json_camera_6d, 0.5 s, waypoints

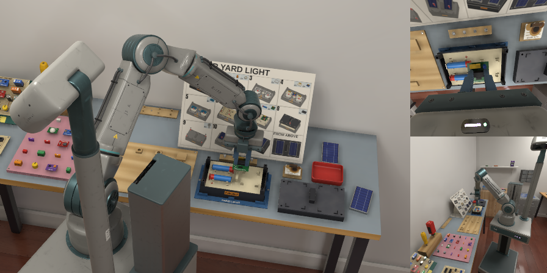R 113 75 1900, -4 73 69, 98 15 -10, 23. Base. Camera 1453, 3 -73 -69
{"arm": {"position": [0.113, 0.075, 1.900], "rotation": [0.173, -0.671, 0.721, 0.984, 0.147, -0.100], "gripper": 0.023}, "base": [0.000, 0.000, 0.000]}

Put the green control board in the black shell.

{"arm": {"position": [0.142, 0.108, 1.907], "rotation": [0.164, -0.673, 0.721, 0.986, 0.135, -0.099], "gripper": 0.015}, "base": [0.000, 0.000, 0.000]}
